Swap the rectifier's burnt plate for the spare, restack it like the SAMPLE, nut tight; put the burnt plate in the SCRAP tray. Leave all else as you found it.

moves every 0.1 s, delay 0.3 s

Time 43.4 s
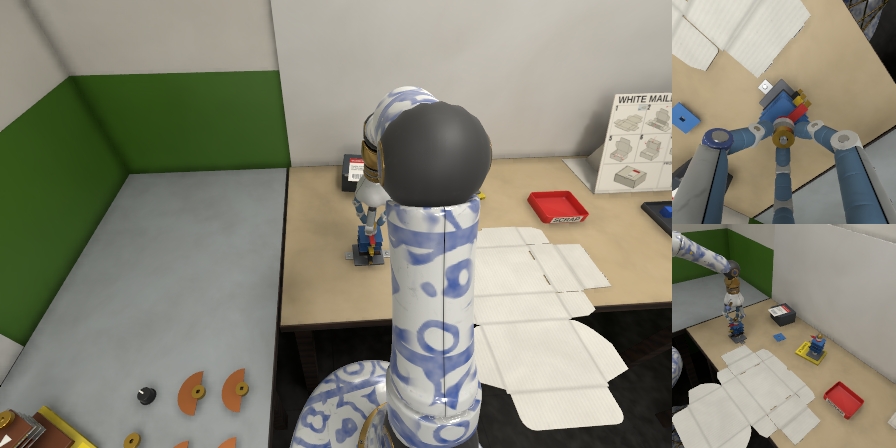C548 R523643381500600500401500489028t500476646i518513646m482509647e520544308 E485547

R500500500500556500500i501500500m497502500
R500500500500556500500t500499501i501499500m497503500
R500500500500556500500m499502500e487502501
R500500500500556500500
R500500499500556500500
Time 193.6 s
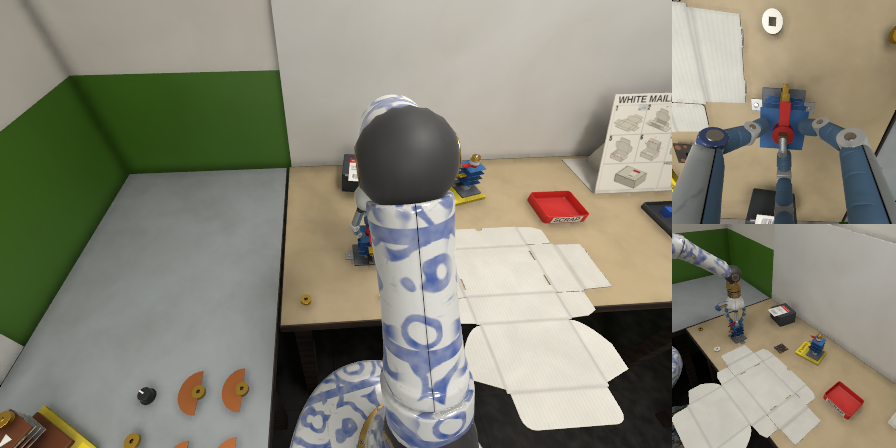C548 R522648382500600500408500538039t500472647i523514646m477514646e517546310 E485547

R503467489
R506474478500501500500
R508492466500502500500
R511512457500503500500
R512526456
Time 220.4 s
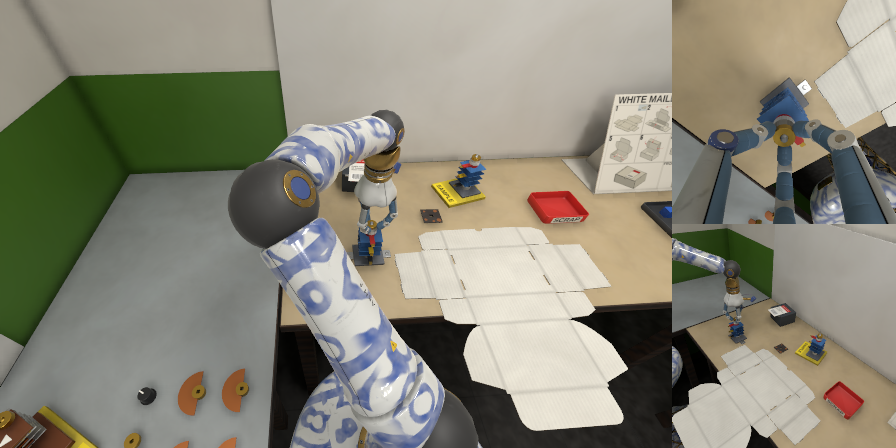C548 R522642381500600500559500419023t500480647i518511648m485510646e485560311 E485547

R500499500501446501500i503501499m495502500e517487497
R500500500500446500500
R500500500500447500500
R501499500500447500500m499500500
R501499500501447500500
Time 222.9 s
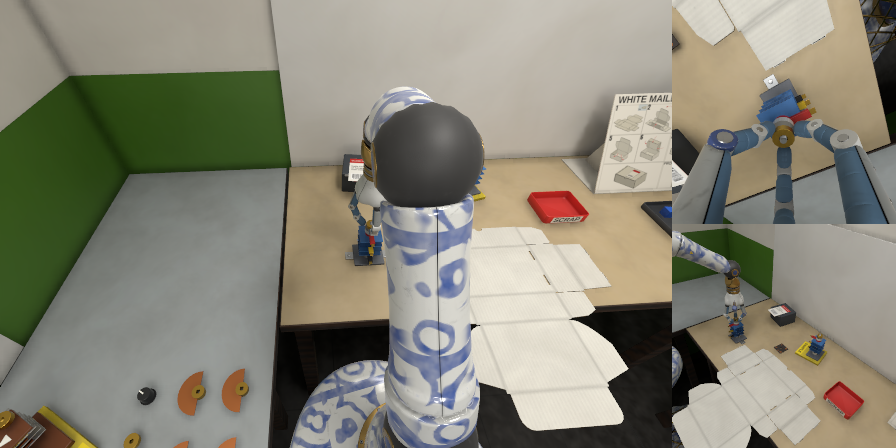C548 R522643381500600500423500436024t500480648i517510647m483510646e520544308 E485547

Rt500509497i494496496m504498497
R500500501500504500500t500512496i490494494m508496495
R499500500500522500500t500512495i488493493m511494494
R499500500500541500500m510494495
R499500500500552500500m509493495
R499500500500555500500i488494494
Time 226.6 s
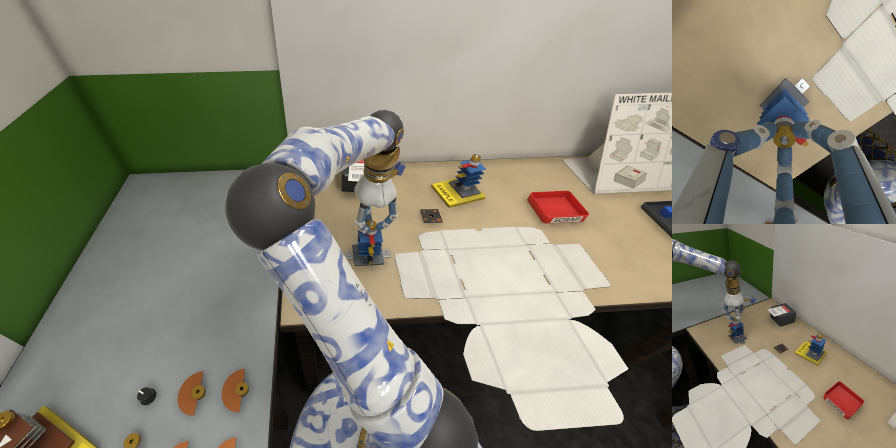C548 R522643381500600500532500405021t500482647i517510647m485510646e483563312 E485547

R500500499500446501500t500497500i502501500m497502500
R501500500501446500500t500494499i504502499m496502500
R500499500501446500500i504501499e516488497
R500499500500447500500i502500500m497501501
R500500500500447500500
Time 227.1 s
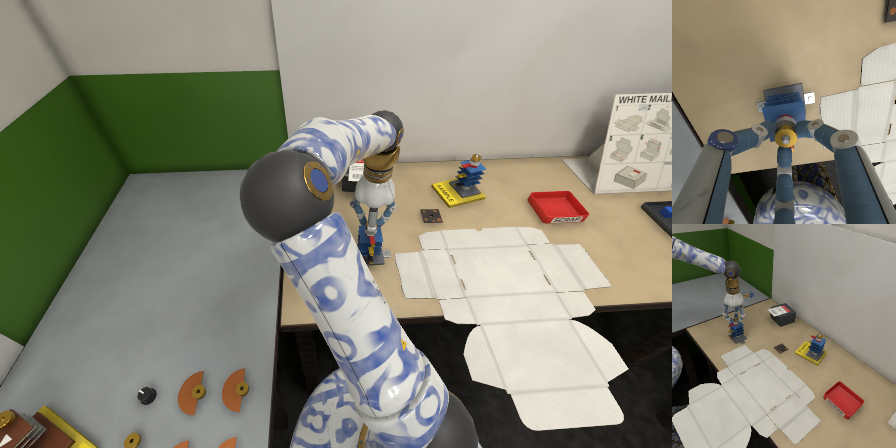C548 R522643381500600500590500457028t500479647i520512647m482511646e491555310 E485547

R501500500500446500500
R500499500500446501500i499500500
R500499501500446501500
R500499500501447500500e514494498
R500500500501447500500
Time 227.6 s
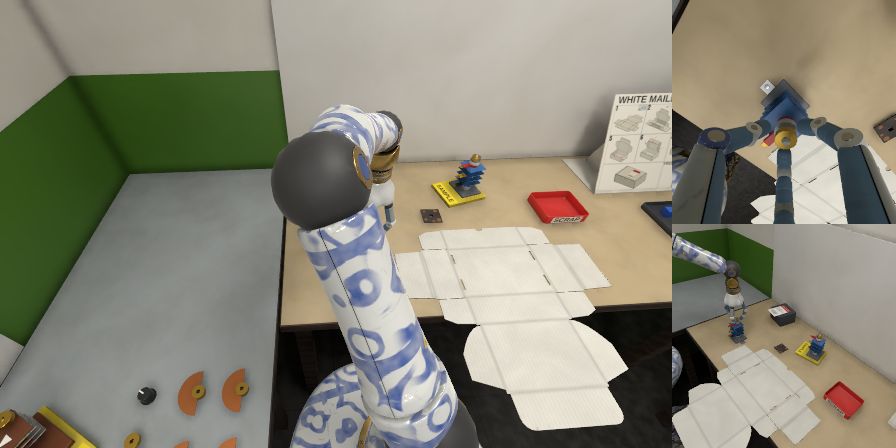C548 R522643381500600500586500551035t500475646i522512647m479512647e500550309 E485547

R500500500500447500500
R501500500500446500500
R500499500500446501500
R500499500500447500500
R500500500500447500500e509497500
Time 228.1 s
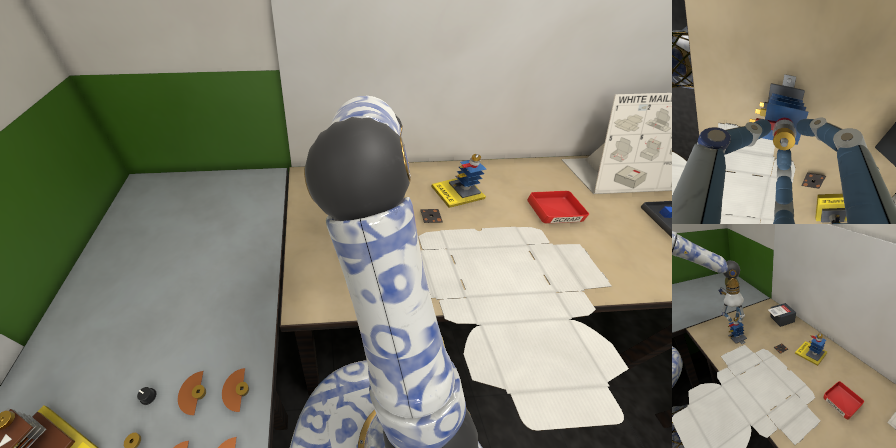C548 R522643381500600500506500600034t500475646i522513647m479512647e508547308 E485547

R500500500500447500500
R500500500500447500500
R500499500500446500500
R500499500500446501500
R500500500500447501500
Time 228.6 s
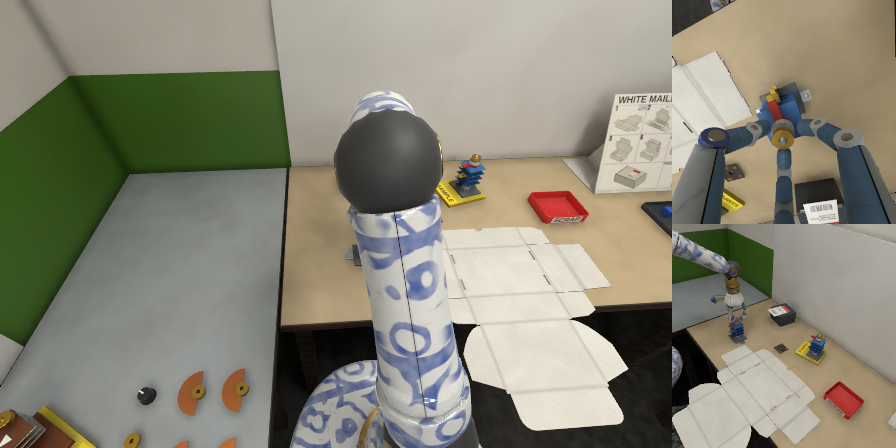C548 R522643381500600500421500561034t500475646i522513647m479512647e514545308 E485547

R500500501501447500500t500502501i497498500m503498500
R500500500501447500500t500504501i495497500m505497500e506499500
R500500500500450500500t500505500i495497500
R500500500500468500500t500506500i495497500m505497500
R500499500500488500500t500506500i495497500m505497500
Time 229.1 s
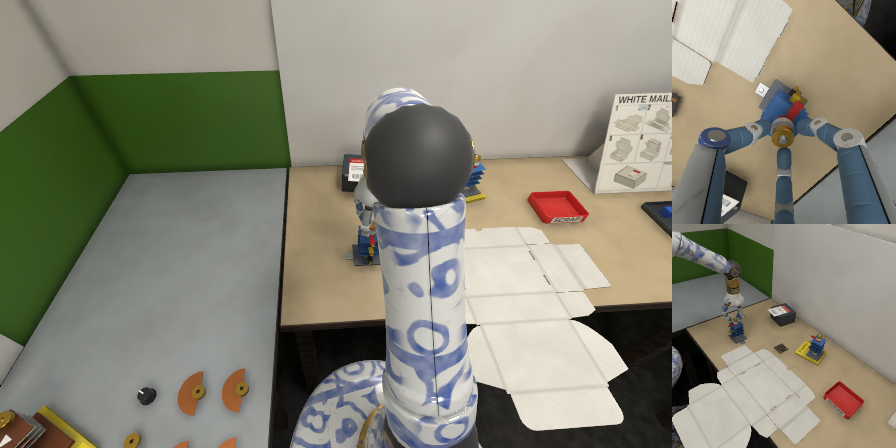C548 R522643381500600500405500468032t500476647i520512647m480512647e519544308 E485547

Rt500506500i499499500m505497500
R500500500t500503498i495496497m505497497
R500500500500504500500t500507496i491494495m509495495
R500500499500522500500i490494495
R500500499500541500500m508496496
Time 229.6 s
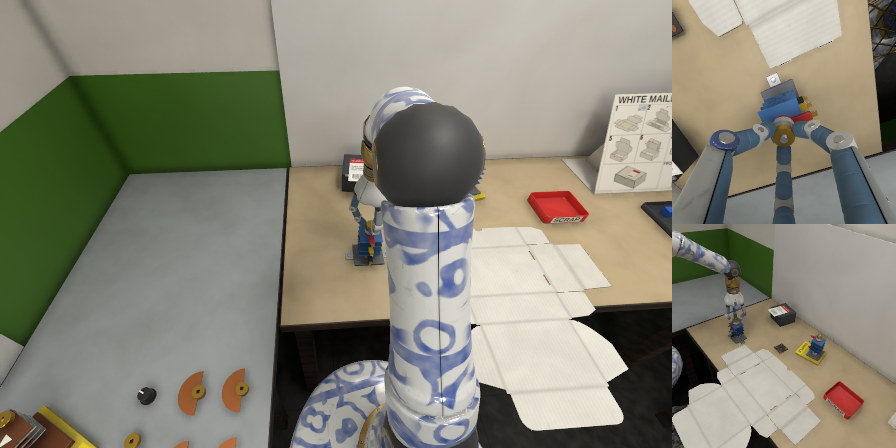C548 R522643381500600500424500435022t500481648i517510648m485509648e520544308 E485547

R500500499500551500500
R500500499499554500500t500508496i490494495m509495495
R500500499499554500500t500509496i489494494m510495494
R500499499500554500500m512494494e487502500
R500499499500554500500
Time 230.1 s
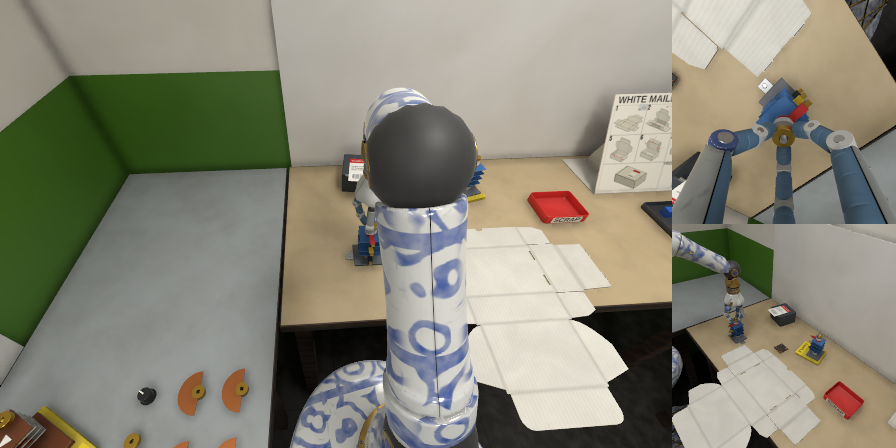C548 R522643381500600501401500489020t500481647i516509647m485508647e518544308 E485547

R499500499500554500500t500509496i489493494m512495494
R499499499499554500500
R499499499499554500500
R499500499500553500500
R499499499500554500500e485505499
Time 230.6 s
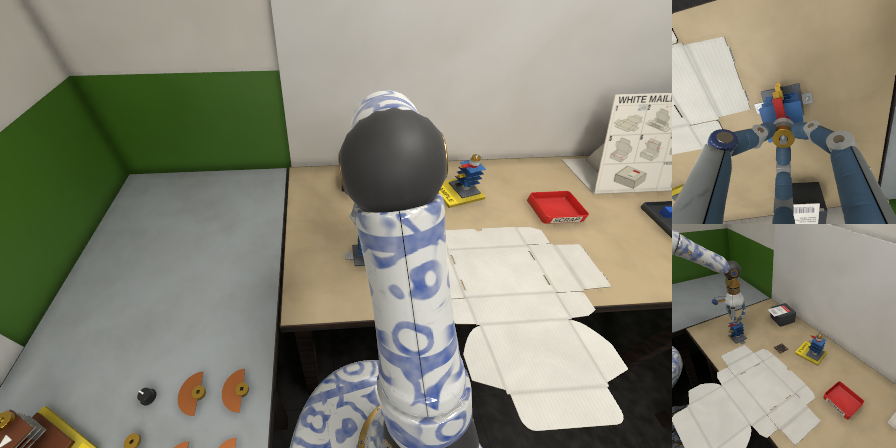C548 R522643381500600501436500576020t500481647i515509647m485508647e512546308 E485547

R498499499499554500500
R498500499499554500500
R498500499500553500500
R498500499500554500500
R498499500500554500500e482508501
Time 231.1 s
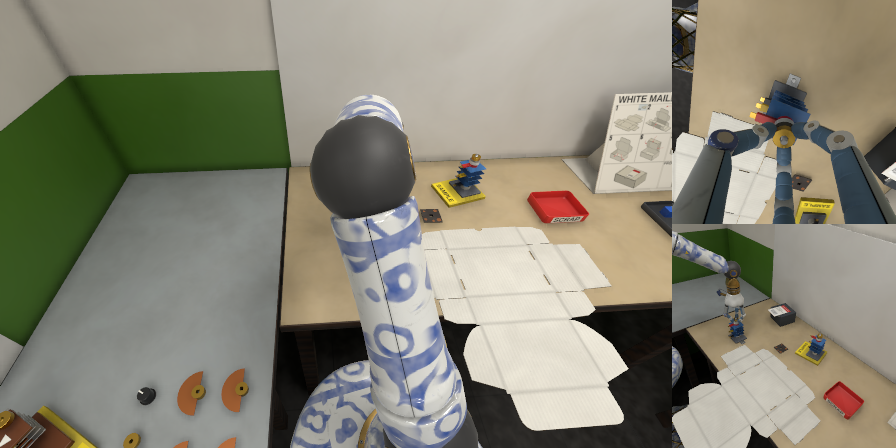C548 R523643381500600500528500596020t500482646i515509647m485509647e505548308 E485547

R498500500500553500500
R498500500500554500500
R499500500499554500500
R499500500499554500500e480512504
R499500500500553500500
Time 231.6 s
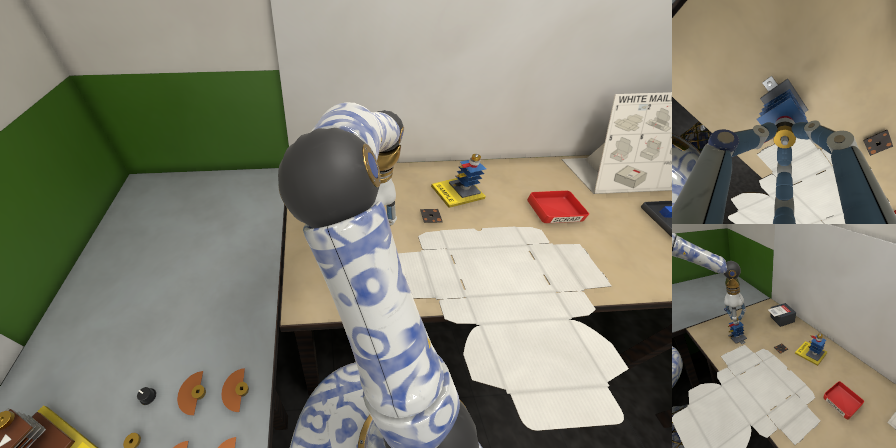C548 R523643381500600500595500531020t500483646i516510647m485510647e496552309 E485547

R499500500500554500500
R499500500500554500500
R500500500499554500500e481518504
R500500500499550500500
R500500500499532500500i487494494m509493495
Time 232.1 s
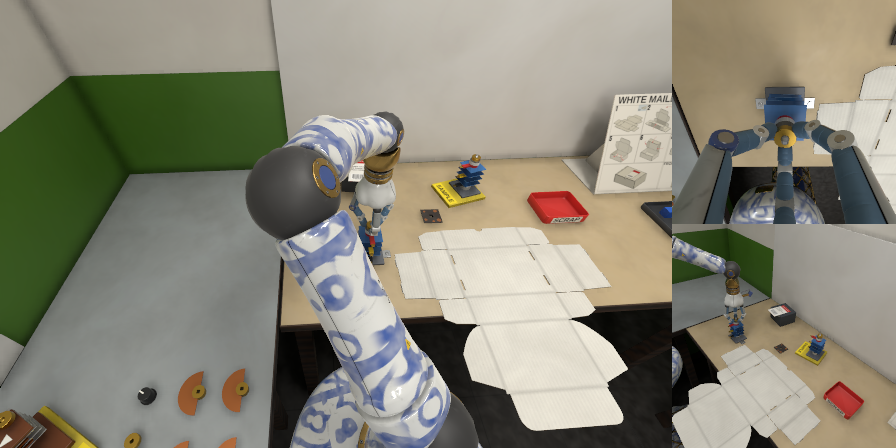C548 R522643381500600500578500438020t500482646i517509647m486510646e487558311 E485547

R500499500500512500500
hold
Rt500506497i489495495m508495496
Rt500504498i493497497m505497497
Rt500501499i498499499m502499499
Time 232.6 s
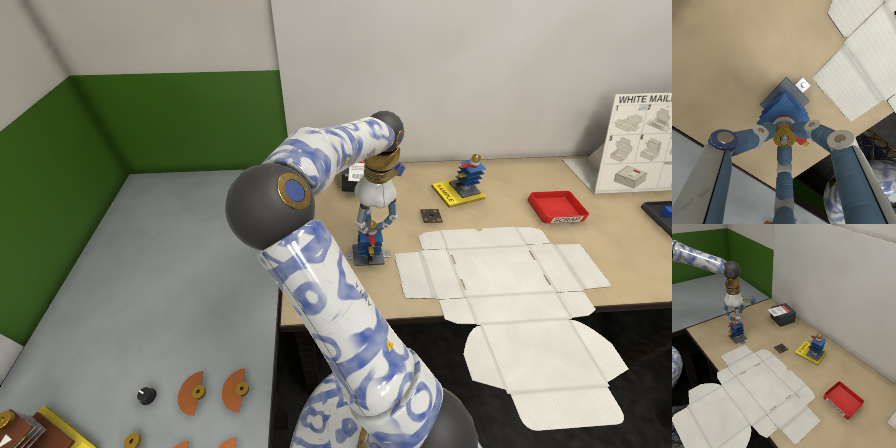C548 R522643381500600500531500405020t500482646i516509647m486509646e483563312 E485547

R500500500500496500500t500499500i501500500m499500500
R500500500500478500500i501501500m499500500
R500500500500458500500t500499500i501501500m499501500
R500499500501448500500t500498500i502501500m499502500
R500499500501447500500t500495500i504502500m495503500
R500499500500447500500i504501499e516487497
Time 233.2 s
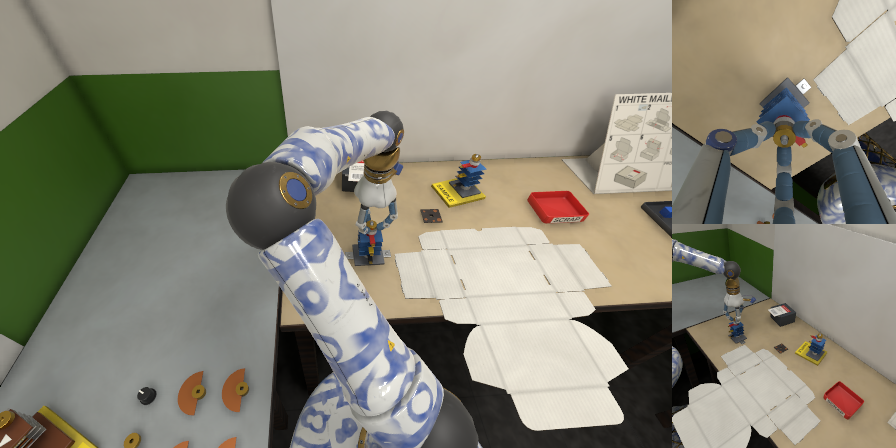C548 R522643381500600500551500414024t500480646i518511647m484509647e486560311 E485547

R500500500500446500500i502501499
R500500500500446501500
R500499499500447501500
R500499500501447500500e515491497
R500500500501447500500
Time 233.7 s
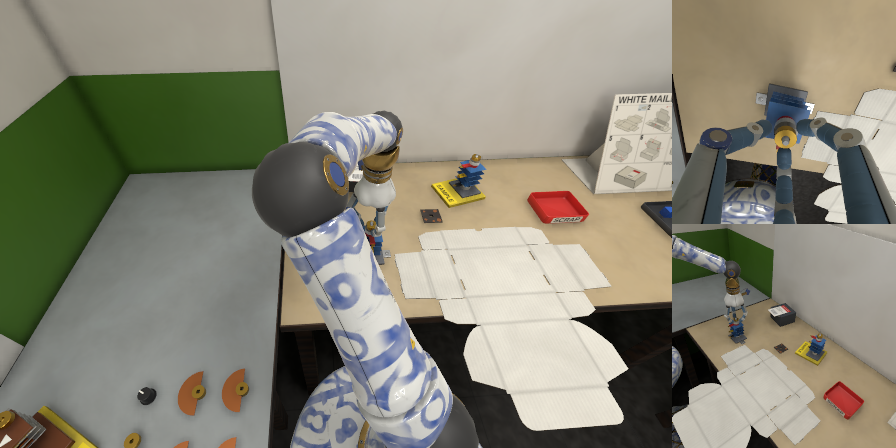C548 R522643381500600500600500495033t500475646i522513646m479512647e495553309 E485547

R501500500500446500500
R501499500500446500500
R500499500500447500500
R499500500500447501500
R500500501500447501500e511497500
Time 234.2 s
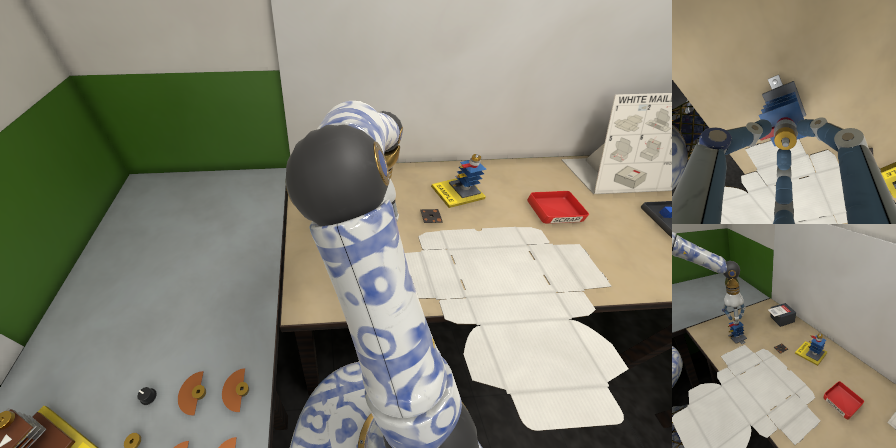C548 R522643381500600500560500580034t500475646i522513646m479512647e504548308 E485547

R501499501500447500500
R500499500500446500500
R500500500500446500500
R500500500501447500500
R500500500500447500500
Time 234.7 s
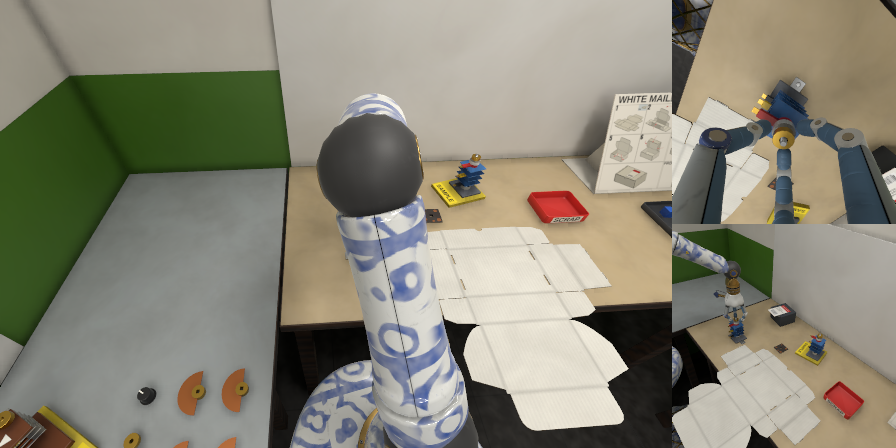C548 R523643381500600500467500595034t500475646i522513646m479512647e511546308 E485547

R500499500500447500500
R500500500500446501500
R500500500500446501500e507498500
R500500500500447500500t500502500i498499500m502498500
R499500500501447500500t500505500i496498500m504497500
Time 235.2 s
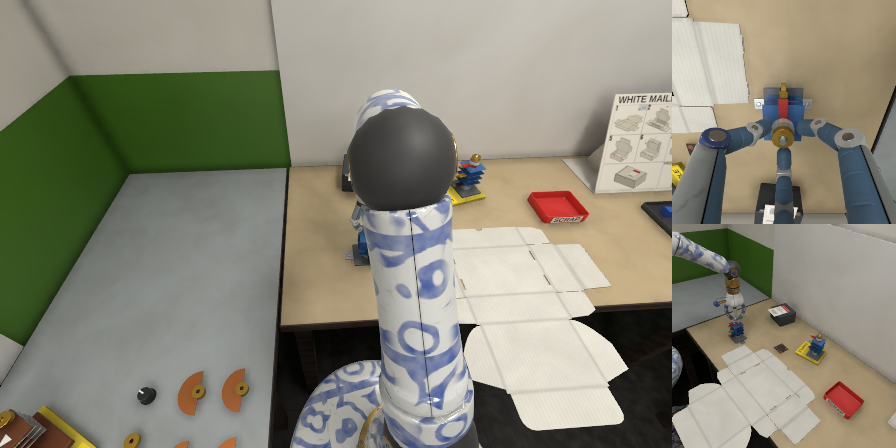C548 R522643381500600500403500526034t500475646i522513646m479512647e517545308 E485547

R501499500501450500500m504497500
R501499500500468500500t500504500i496498500m505498500
Rt500504500i496498500m505498500
R499500500500498500500t500505500i496497500m505498500
Rt500501499i499499499m502499499
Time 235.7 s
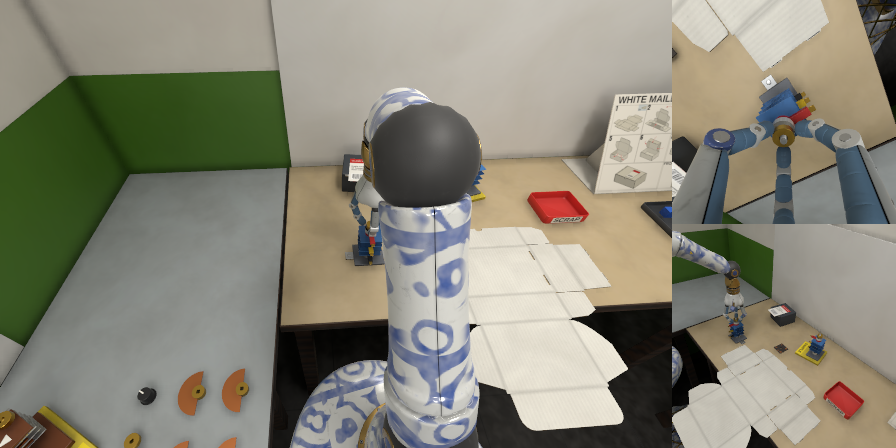C548 R523643381500600500421500438025t500480646i518511646m482510647e521544308 E485547

Rt500504498i495497497m506497497
R500501500500504500500t500507496i491494495m510494494
R500500500500522500500t500509496i489493495m511494494
R500500500500542500500
R500500499500552500500t500507497i491495496m508494496
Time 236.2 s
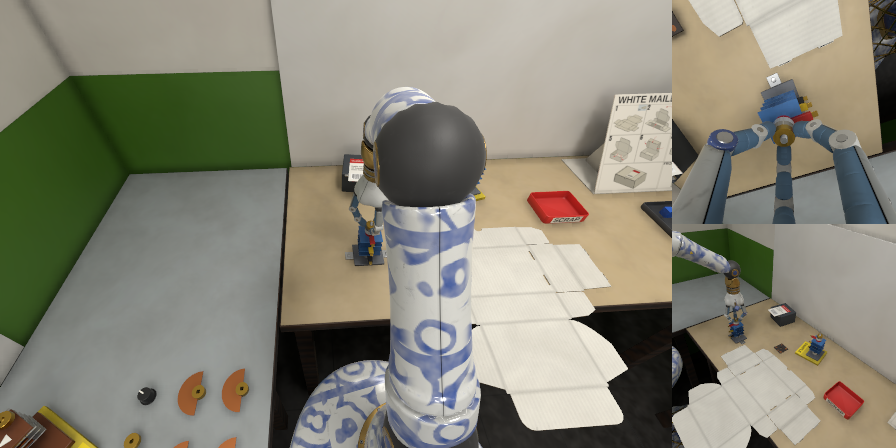C548 R522643381500600500424500435021t500481647i517510646m485509647e521544308 E485547

R500500499499553500500t500508496i489496495m508493495
R500500499499553500500e488503500
R500500499500554500500i490495496m509493495
R500499499500554500500i491495496
R500500499500554500500
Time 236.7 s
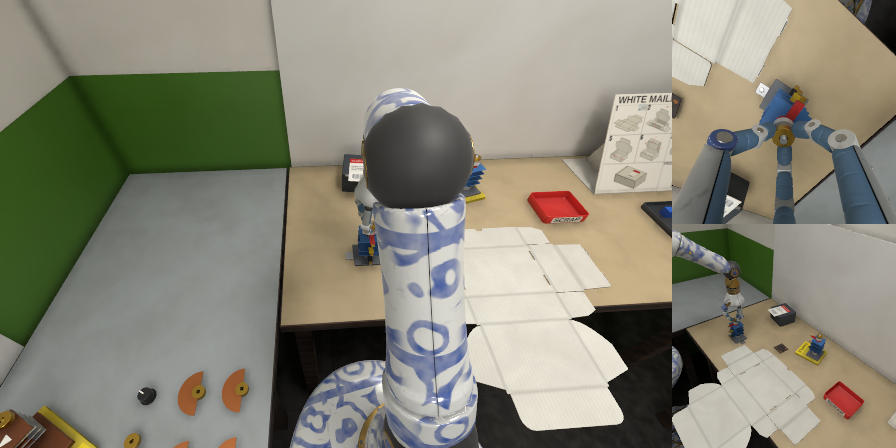C548 R522643381500600500400500508020t500481646i516509646m486509646e516545308 E485547

R499500499499554500500
R499500499499554500500e486503501
R499500499500554500500
R499500499500554500500
R499500499499553500500
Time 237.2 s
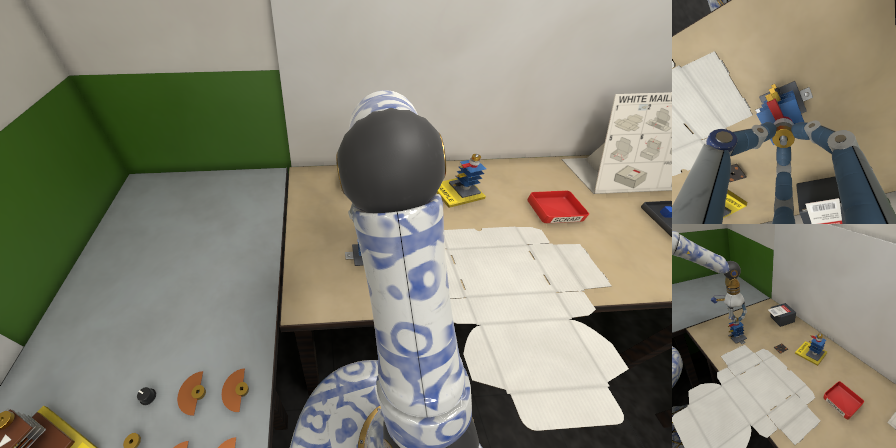C548 R522643381500600500452500587020t500482646i515510646m485508646e511546308 E485547

R499500499499553500500e484506501
R499500499500554500500t500508497i492493495m511492494
R499500499500554500500
R499500499499553500500
R498500499499554500500e482510502
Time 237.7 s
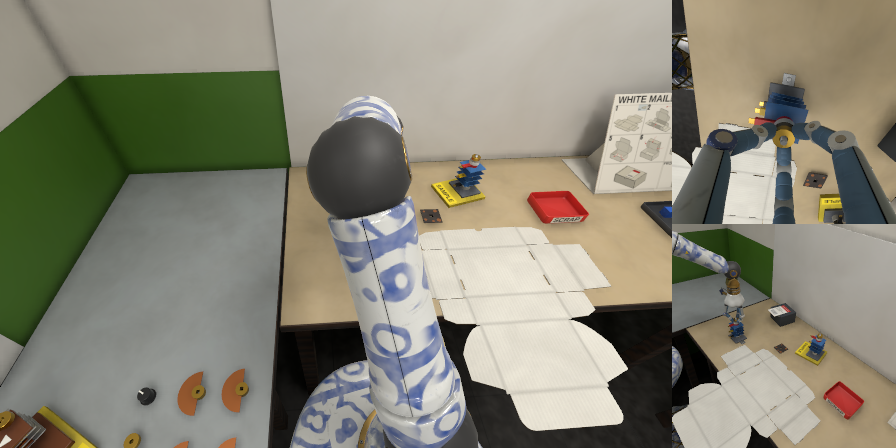C548 R523643381500600500546500589020t500482646i515510646m485509646e503549308 E485547

R498500499500554500500
R498500500500553500500
R499500500499554500500
R499500500499554500500t500507497i490493495m509490494e480514504
R499500500500553500500
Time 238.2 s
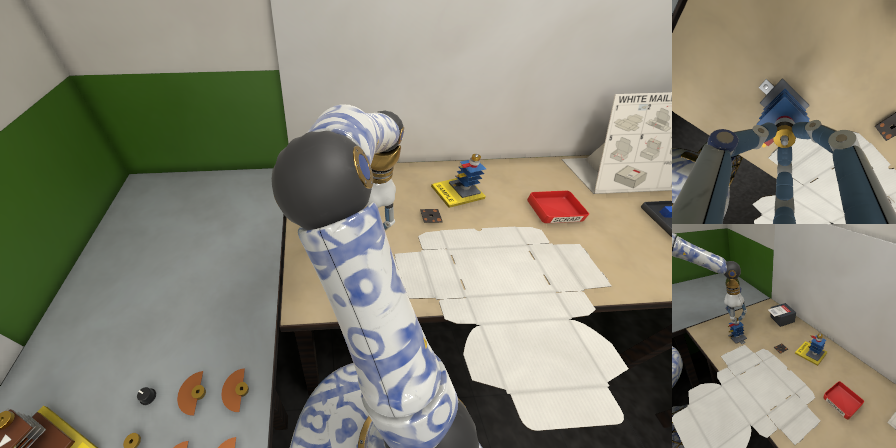C548 R523643381500600501599500511020t500482646i516510646m486510646e495553309 E485547

R499500500500553499500
R499500500499554500500
R499500500499551500500
R500500500500532500500
R500500500500512500500
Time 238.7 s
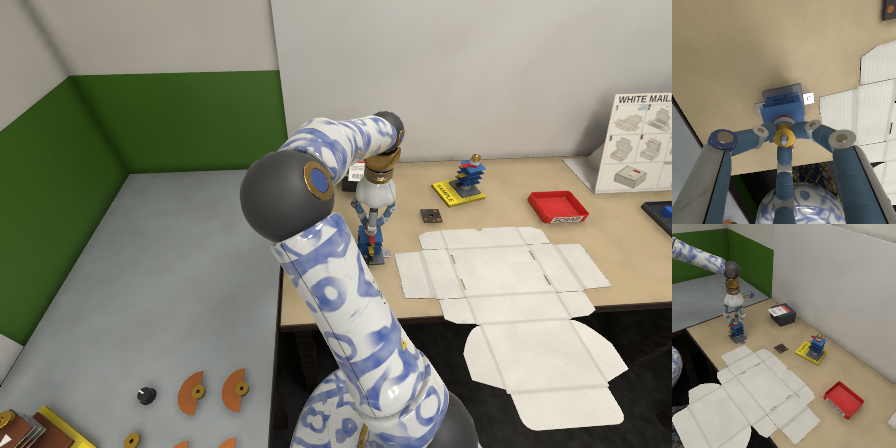C548 R522643381500600500565500424020t500482646i517509646m486509646e486560311 E485547

Ri489495495m508491495
Rt500506498i493497497m504493497
Rt500504499i495498498m503495498
R500500500500499500500t500502499i498499499m502498499
R500500500500495500500t500500499i501500500m500501500e498502500
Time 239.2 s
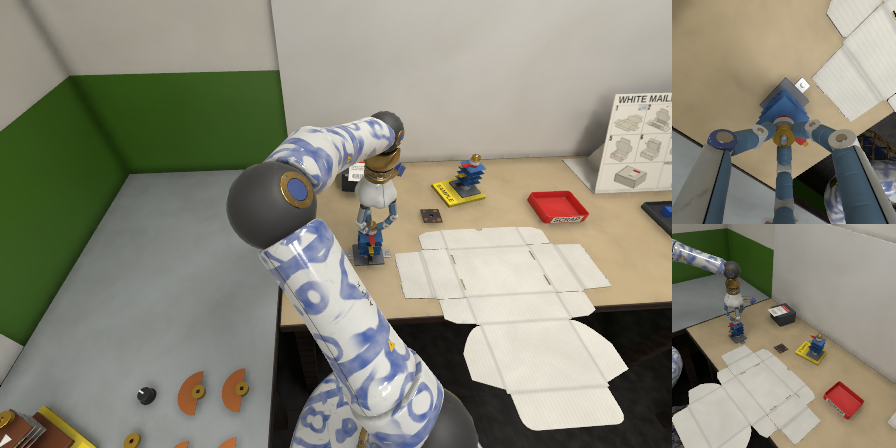C548 R522643381500600500531500405020t500481646i516509646m486508646e483562312 E485547

R500500500500478500500t500499500i501500500m499501500
R500500500500459500500t500498500i502500500
R500500500500449500500t500498500i502500500m498501500
R500500500501448500500t500496500i503501500m497502500
R500499500501448500500t500497500
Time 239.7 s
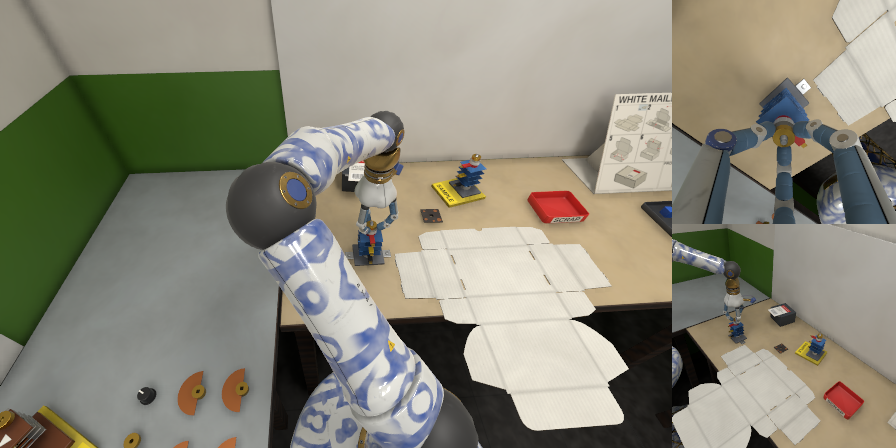C548 R522643381500600500551500414024t500480646i518511646m484509647e486560311 E485547

R500499500500447500500i501501500m497502500e516488497
R500499500500447500500m497502500
R500500500500448501500i501501500
R501500500500447501500
R500500500501447500500t500499500m499500500e515492498
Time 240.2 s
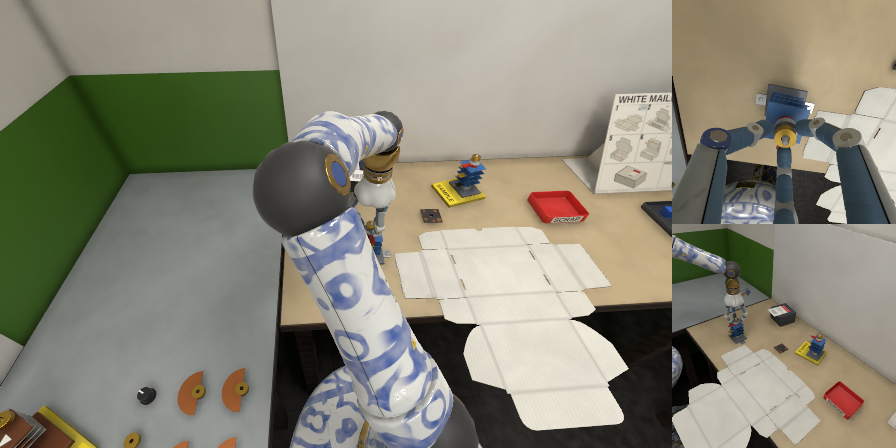C548 R522643381500600500600500492031t500476646i521511646m481511647e495553309 E485547

R500499500501447500500
R500499500500448500500
R500499501500448500500
R500500500500448500500
R500500499500448501500
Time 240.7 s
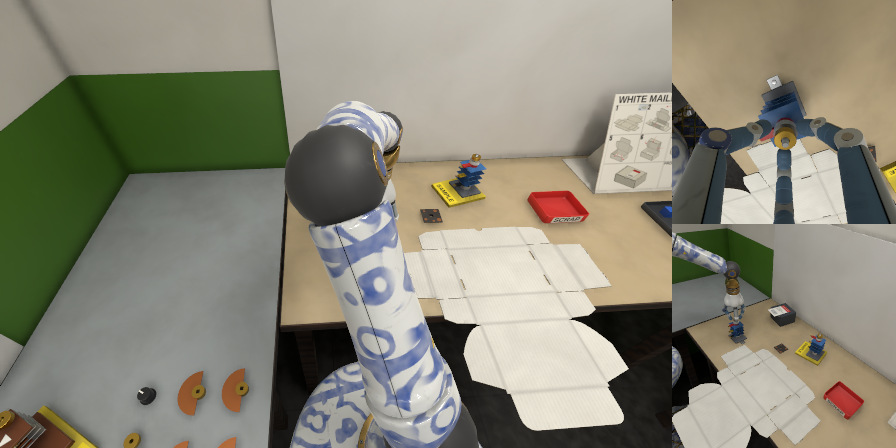C548 R522643381500600500563500578034t500475646i522512646m479512647e503548308 E485547

R500500500500447501500e511496500
R500500501500447500500
R500499500500447500500
R501499500500448500500
R500500500500448500500
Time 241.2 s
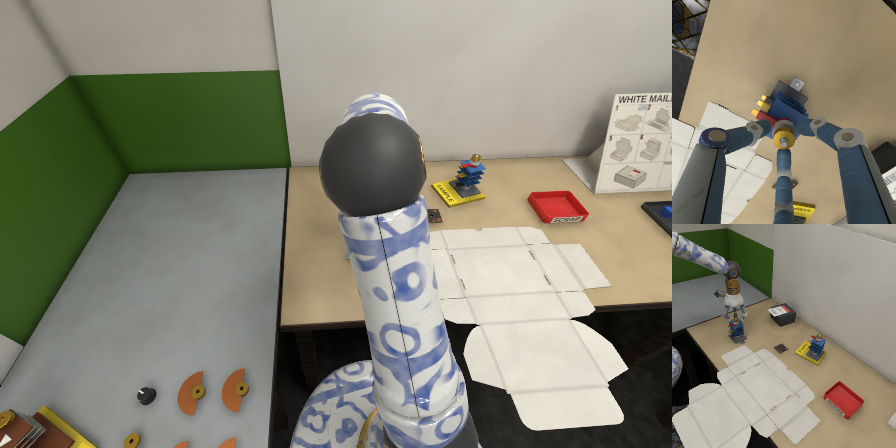C548 R522643381500600500472500596034t500475646i522512646m479512647e510546308 E485547

R499500500500448500500
R500499500501447501500
R501499500501447501500
R500500500500448500500e506499500
R499500500500448500500
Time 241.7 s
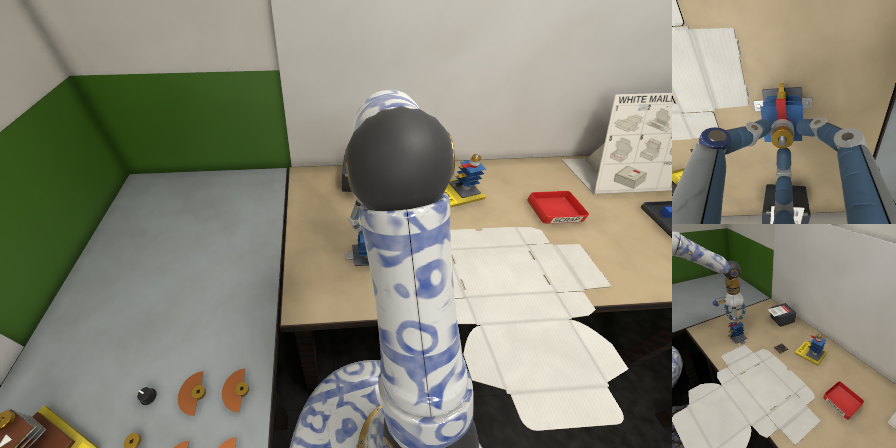C548 R522643381500600500405500532034t500475646i522512646m479512647e517545308 E485547

R500500500500447500500t500502500i498499500m502499500
R501499500500447500500t500505500i496498500m504498500
R500499500500451500500m504498500
R500500500500469500500t500505500i496498500m504497500
Rt500505500i496498500m504497500
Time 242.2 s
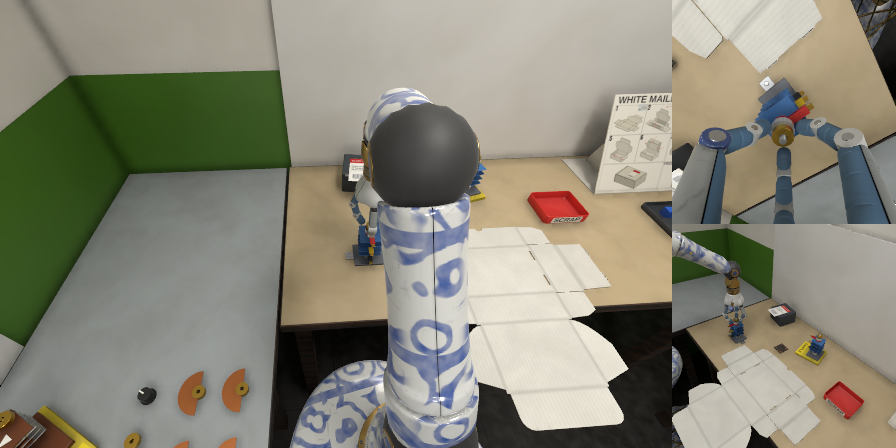C548 R522643381500600500420500441032t500476646i521512646m479512647e521544308 E485547

Rt500505500i496498500m504497500
Rt500501499i499499499m502499499
R500500500500501500500t500507496i491495495m509495495
R498502498500508500500t500513494i484491491m516491491
R497503496500516500500t500516492i480488488m520489488
